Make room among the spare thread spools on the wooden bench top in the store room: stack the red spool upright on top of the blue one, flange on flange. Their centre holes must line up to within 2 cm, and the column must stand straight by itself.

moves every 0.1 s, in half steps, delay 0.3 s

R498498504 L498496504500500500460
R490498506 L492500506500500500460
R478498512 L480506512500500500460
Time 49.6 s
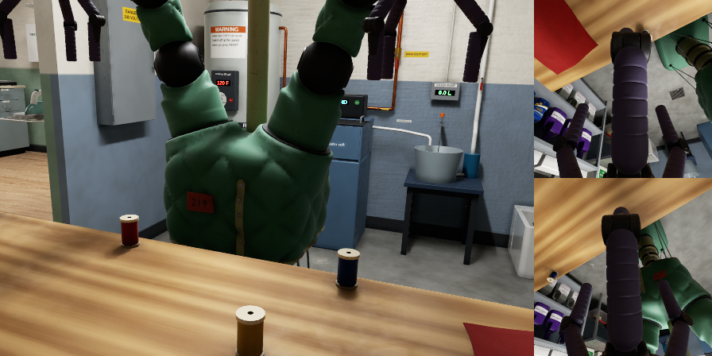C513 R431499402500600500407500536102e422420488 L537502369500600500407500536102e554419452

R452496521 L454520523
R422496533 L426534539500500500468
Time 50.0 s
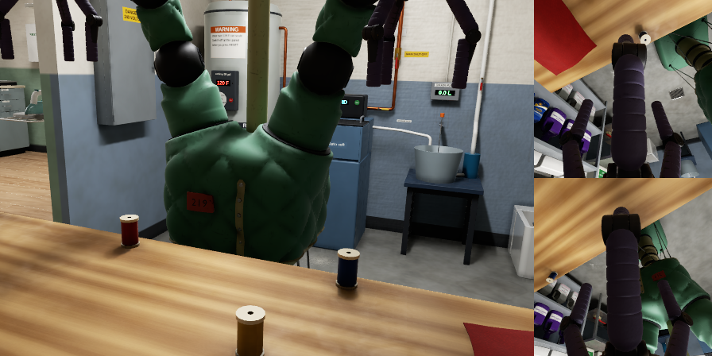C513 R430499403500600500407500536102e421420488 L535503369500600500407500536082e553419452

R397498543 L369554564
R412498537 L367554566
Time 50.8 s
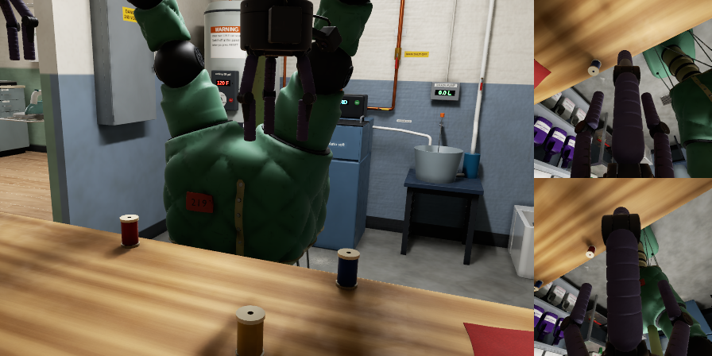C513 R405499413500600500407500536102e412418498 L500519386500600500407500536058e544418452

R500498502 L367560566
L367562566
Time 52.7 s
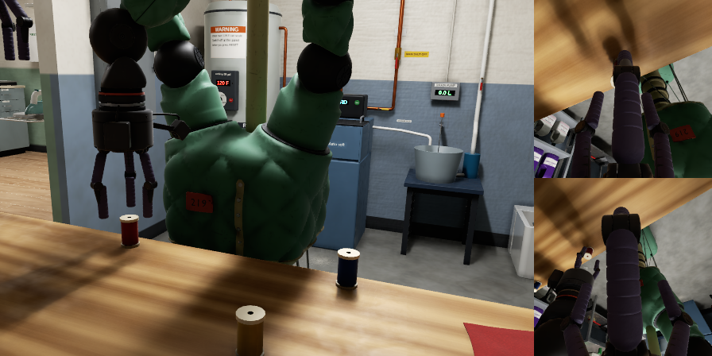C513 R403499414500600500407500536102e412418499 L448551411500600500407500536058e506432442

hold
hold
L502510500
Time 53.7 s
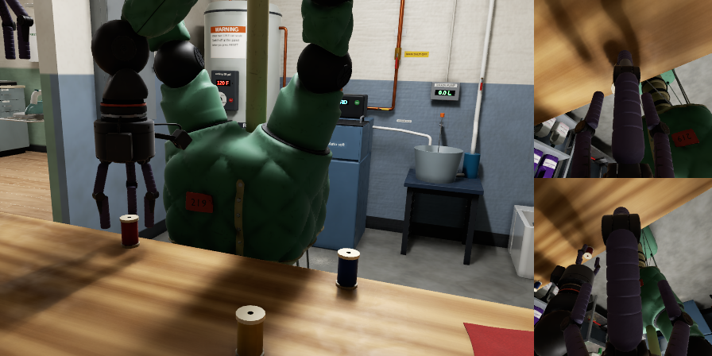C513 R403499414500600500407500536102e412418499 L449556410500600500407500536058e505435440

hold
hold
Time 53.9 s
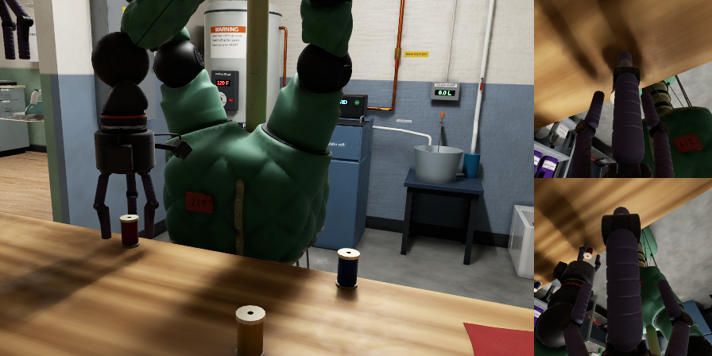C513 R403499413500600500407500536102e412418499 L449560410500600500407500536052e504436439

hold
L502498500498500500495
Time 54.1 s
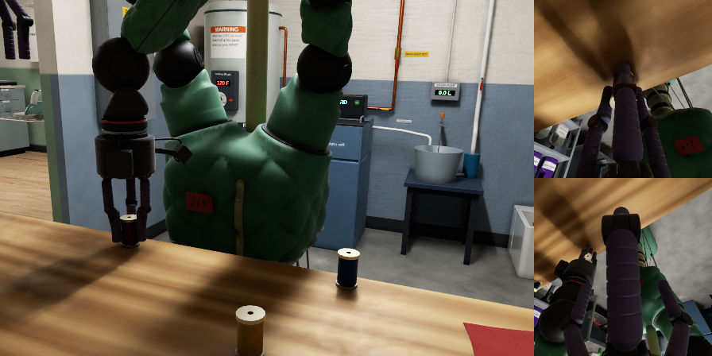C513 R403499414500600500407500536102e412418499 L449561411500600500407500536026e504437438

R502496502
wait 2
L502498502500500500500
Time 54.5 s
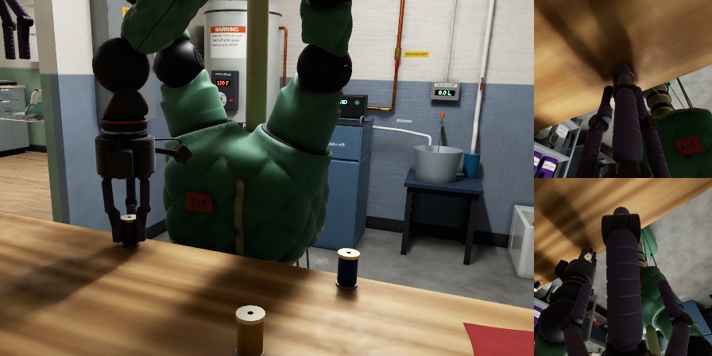C513 R403499414500600500407500536102e412418499 L449561411500600500407500536026e504437438

hold
hold
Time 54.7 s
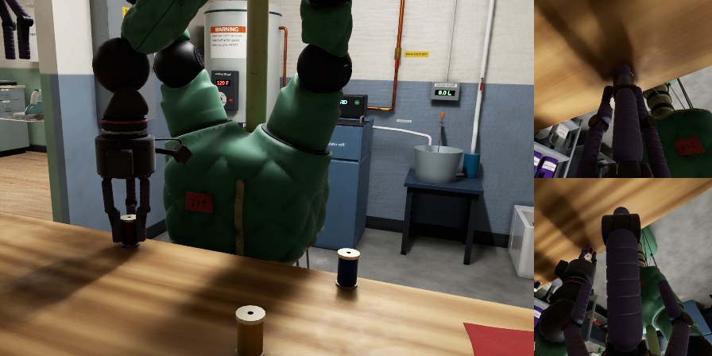C513 R403499414500600500407500536102e412418499 L449561410500600500407500536026e504437439

L502488502
L506476500
L522456494
L544440487
L578434473
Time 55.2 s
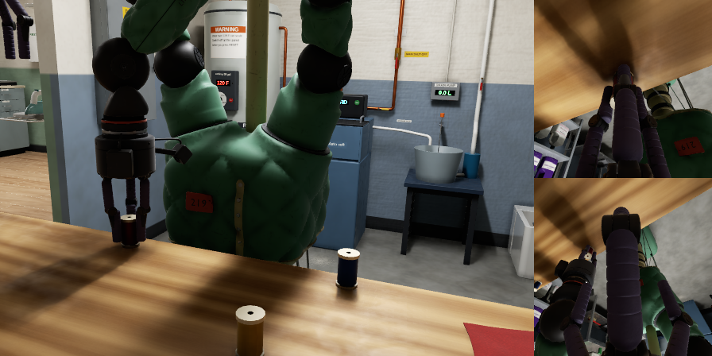C513 R403499414500600500407500536102e412418499 L449561411500600500407500536026e504437439

L606436461
L629446456
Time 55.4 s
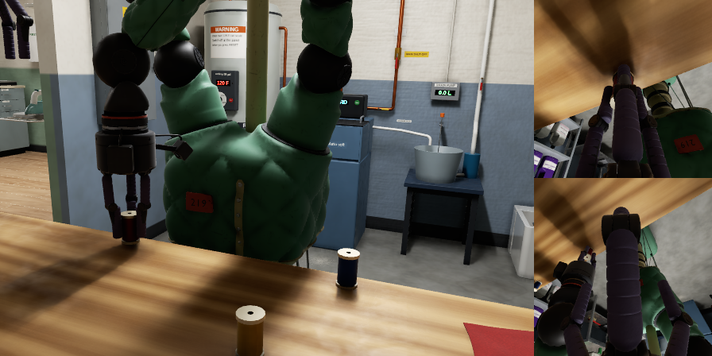C513 R403499414500600500407500536102e412418499 L450558410500600500407500536026e505436439

L641454452
L645462450
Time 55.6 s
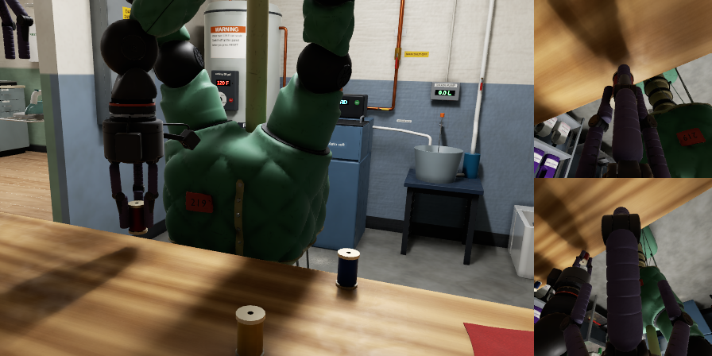C513 R403499414500600500407500536102e412418499 L454554409500600500407500536026e510432441

L647468448
L647474448
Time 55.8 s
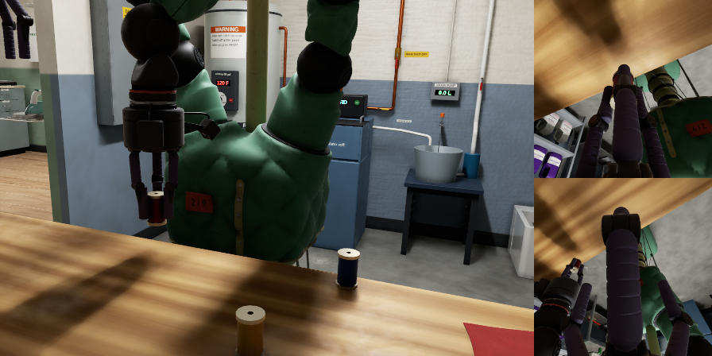C513 R403499414500600500407500536102e412418499 L463549405500600500407500536026e517429442

L649478448
L649482448
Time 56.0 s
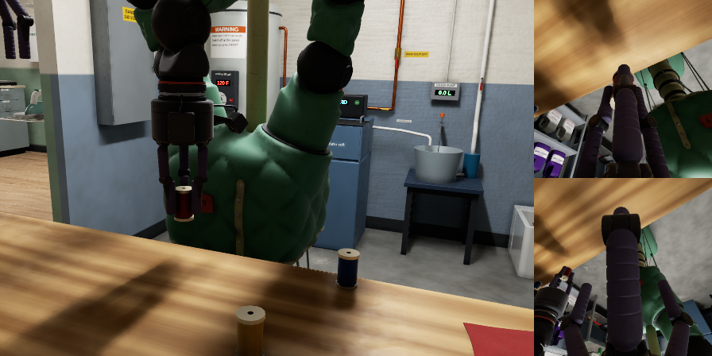C513 R403499414500600500407500536102e412418499 L474546401499600500407499536026e525427443

L649488448
L645492450
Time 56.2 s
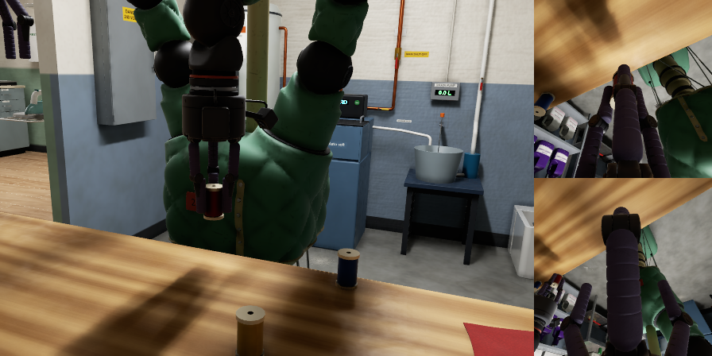C513 R403499414500600500407500536102e412418499 L485544397499600500407499536026e533426444

L637498452
L620506459
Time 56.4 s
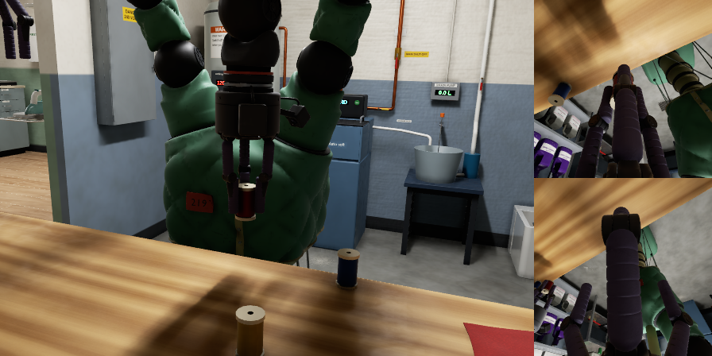C513 R403499414500600500407500536102e412418499 L497543393499600500407499536026e539425445

L598512465
L570516477
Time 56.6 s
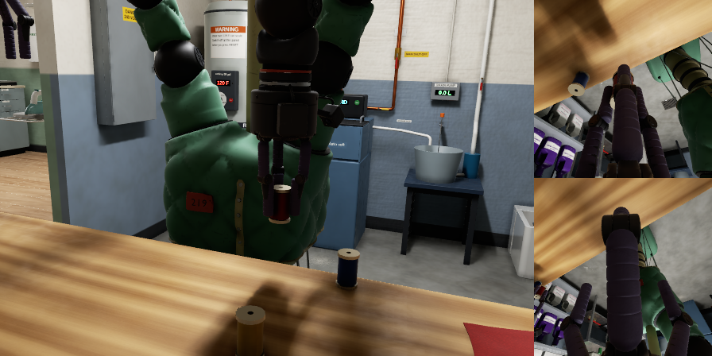C513 R403499414500600500407500536102e412418499 L508542388499600500407499536026e544425445

L544518485
hold
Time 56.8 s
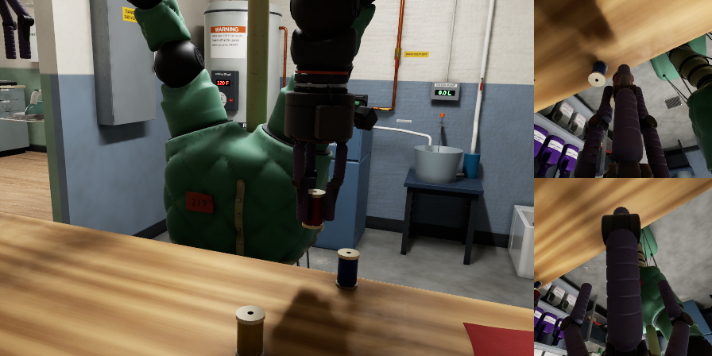C513 R403499414500600500407500536102e412418499 L518543385500600500407499536026e548426445

hold
hold
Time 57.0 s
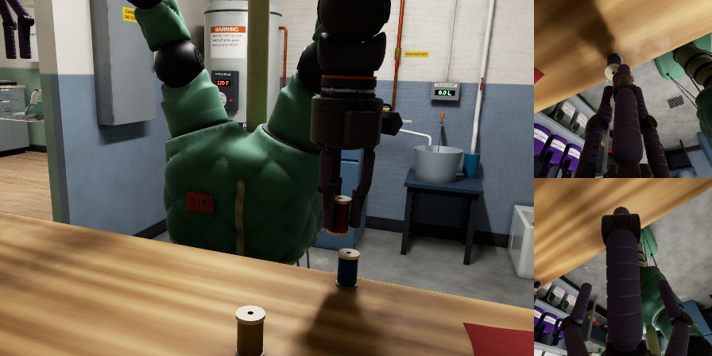C513 R403499413500600500407500536102e412418499 L525544382500600500407500536026e551427445

L500498502
hold
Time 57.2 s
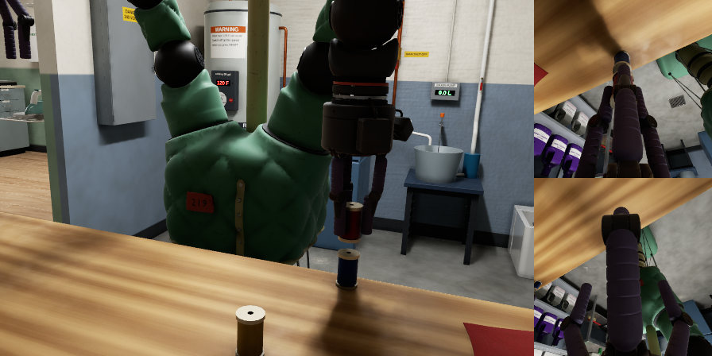C513 R403499413500600500407500536102e412418499 L527546381500600500407500536026e552428444

hold
hold
hold
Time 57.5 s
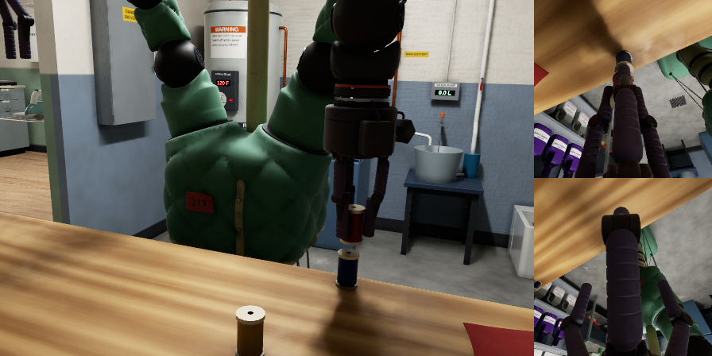C513 R403499413500600500407500536102e412418499 L528546381500600500407500536026e552428443

L498496504
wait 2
L496502504
L496510502
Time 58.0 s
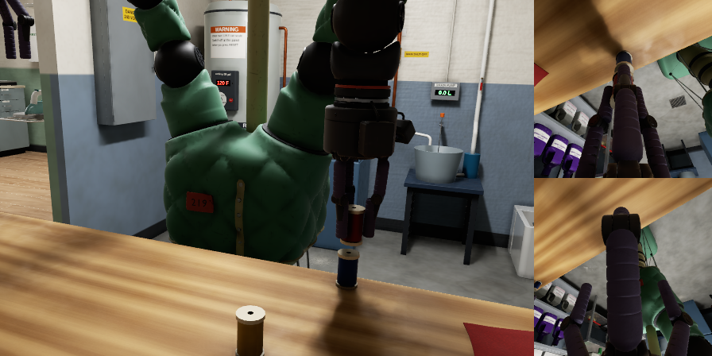C513 R403499413500600500407500536102e412418499 L528546381500600500407500536026e552428443

L496516502
L498516502
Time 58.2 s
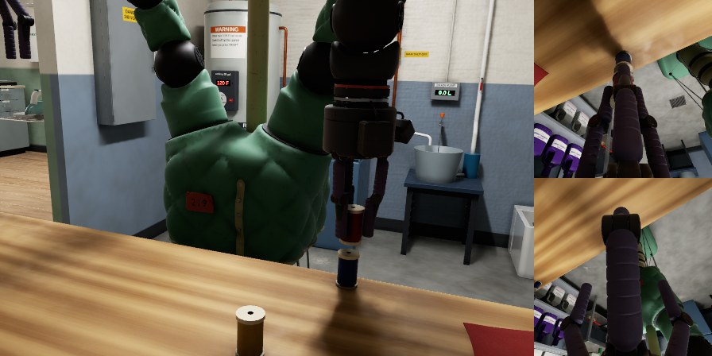C513 R403499414500600500407500536102e412418499 L527546381500600500407500536026e552428443

L500514502
L500508502
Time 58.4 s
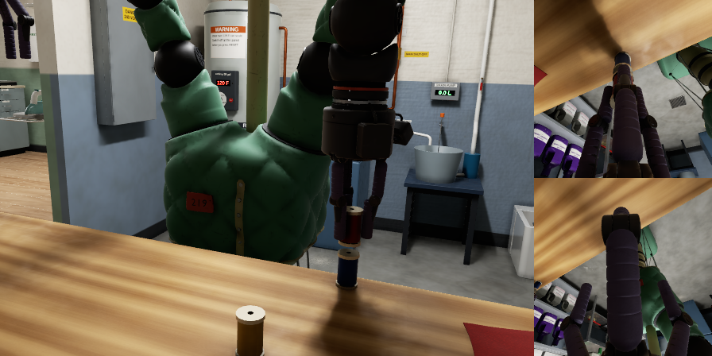C513 R403499414500600500407500536102e412418499 L527547381500600500407500536026e551428443

L500504502
hold
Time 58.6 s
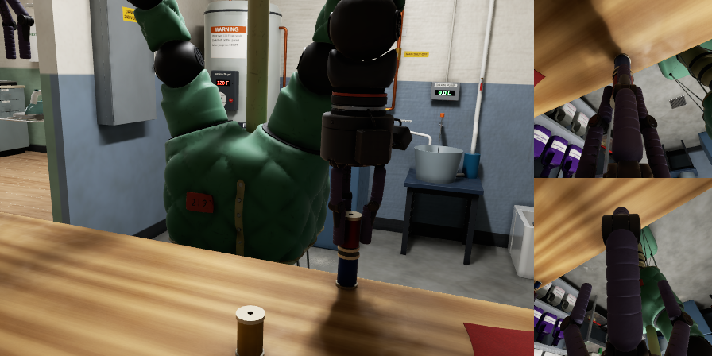C513 R403499413500600500407500536102e412418499 L527549381500600500407500536026e551429442

hold
L500498502500500500532
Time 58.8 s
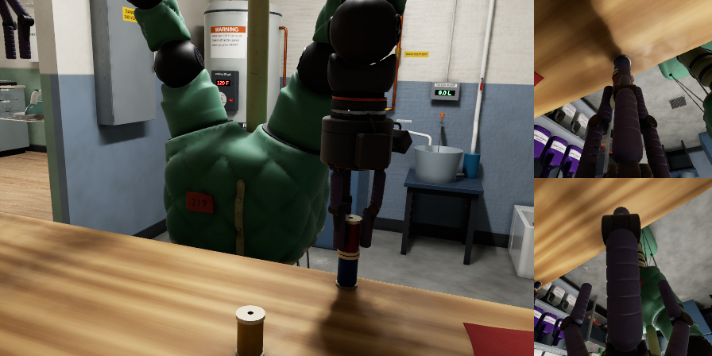C513 R403499413500600500407500536102e412418499 L527550381500600500407500536026e551429442

hold
hold
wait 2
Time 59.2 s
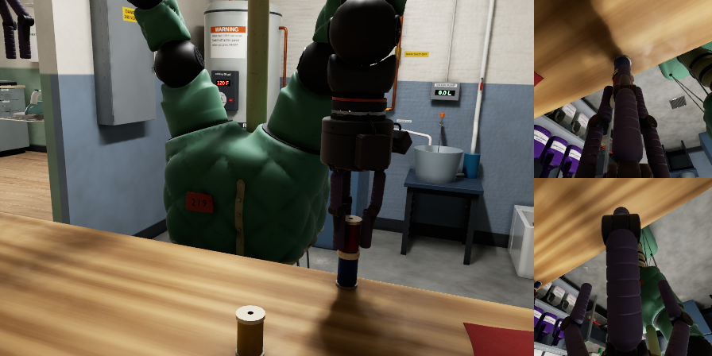C513 R403499414500600500407500536102e412418499 L527550381500600500407500536026e551429442

hold
hold
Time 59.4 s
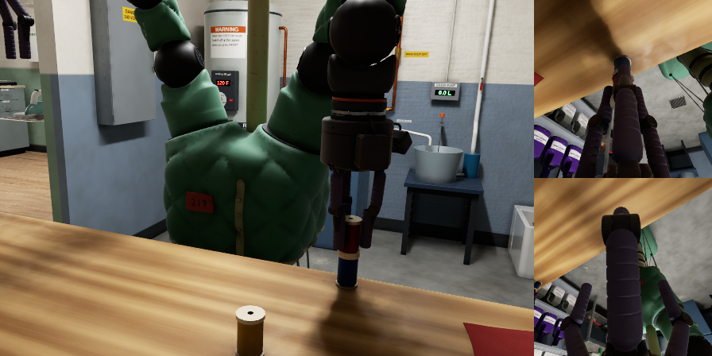C513 R403499413500600500407500536102e412418499 L527550381500600500407500536029e551429441

hold
L498494502500500500540
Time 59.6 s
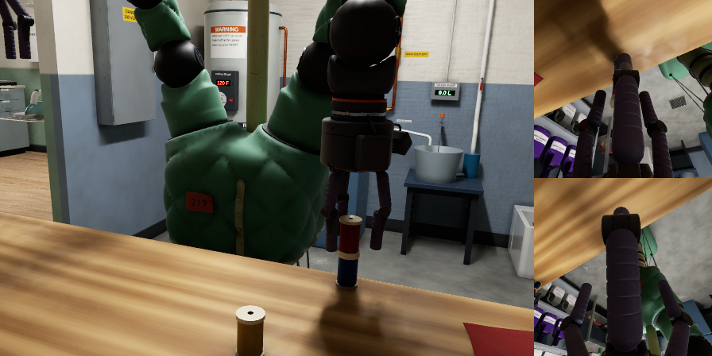C513 R403499413500600500407500536102e412418499 L527550381500600500407500536058e551430441

L498484502500500500540
L500468502500500500540
L500438502498500500540
L500410504500500500537
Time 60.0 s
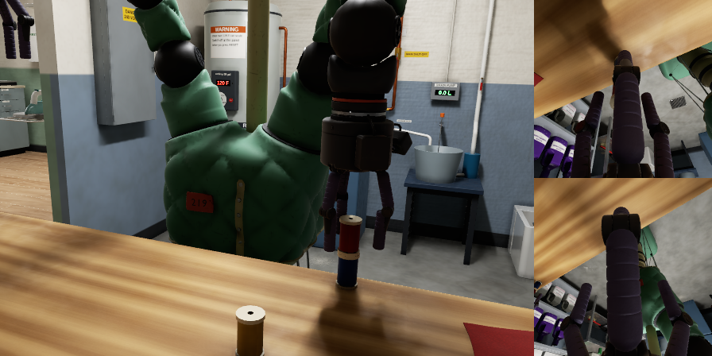C513 R403499413500600500407500536102e412418499 L527550381500600500407500536058e551430441

L500390504
L500384504
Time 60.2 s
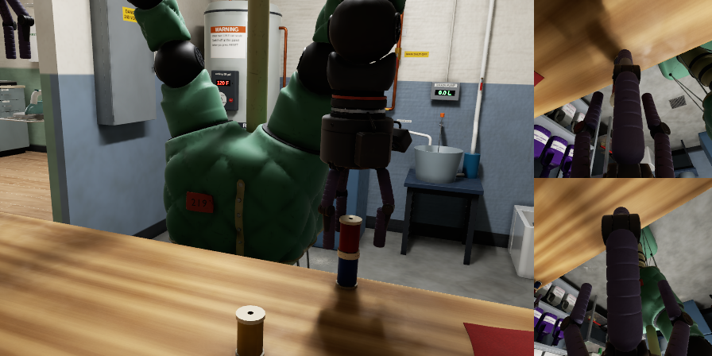C513 R403499413500600500407500536102e412418499 L527548381500600500407500536065e551429442

L500402502
L500426502
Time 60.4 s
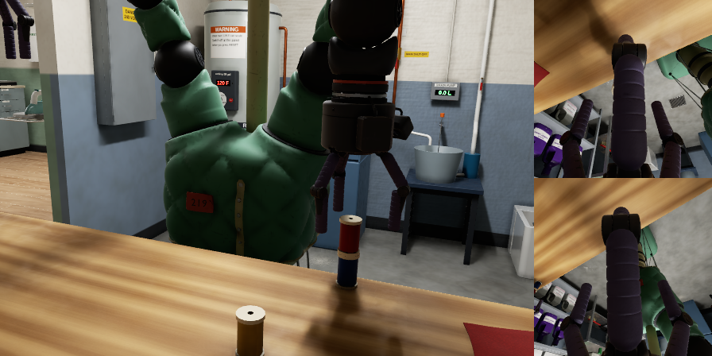C513 R403499413500600500407500536102e412418499 L527543381500600500407500536098e552426445

L500456502
hold
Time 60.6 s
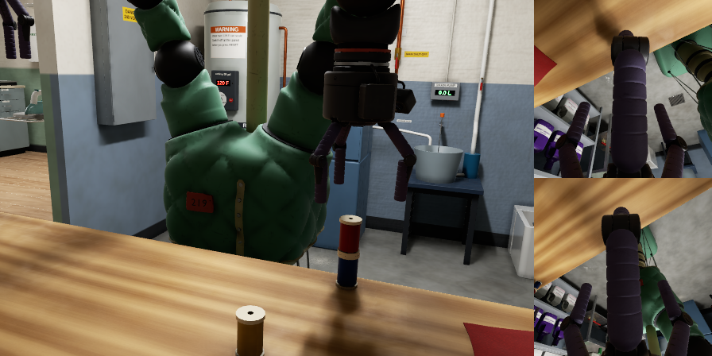C513 R403498414500600500407500536102e412418499 L527532381500600500407500536102e552422451

hold
L500494502
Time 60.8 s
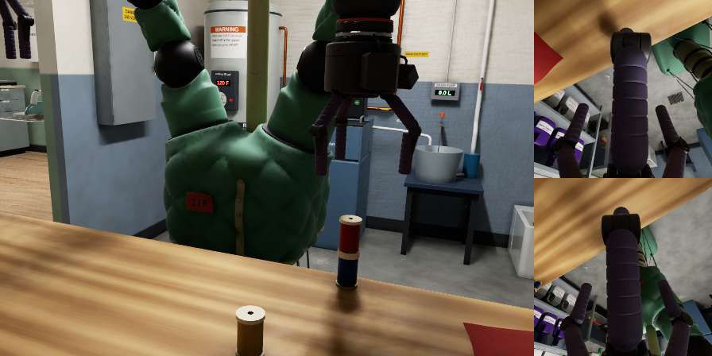C513 R403499414500600500407500536102e412418499 L527526381500600500407500536102e552420453

hold
hold
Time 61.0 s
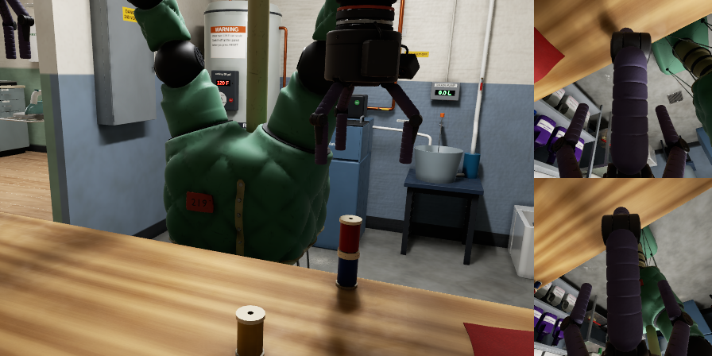C513 R403499413500600500407500536102e412418499 L527525381500600500407500536102e552420453

hold
hold
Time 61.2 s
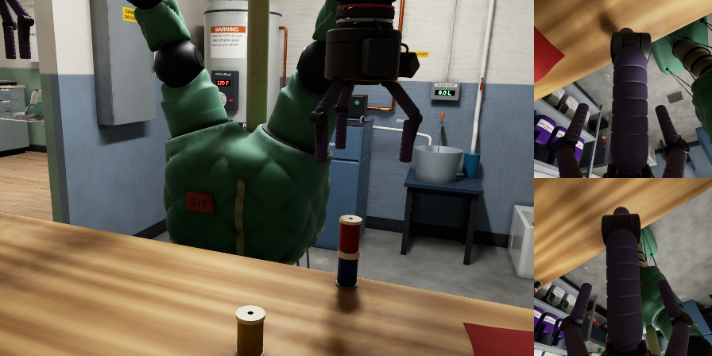C513 R403499413500600500407500536102e412418499 L527525381500600500407500536102e552420453

hold
hold
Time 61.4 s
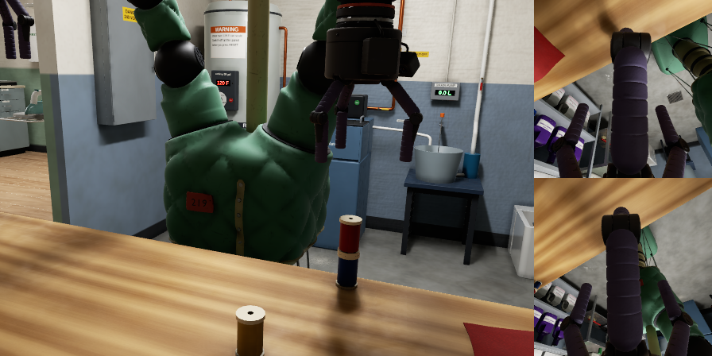C513 R403499413500600500407500536102e412418499 L527525381500600500407500536102e552420453

hold
hold
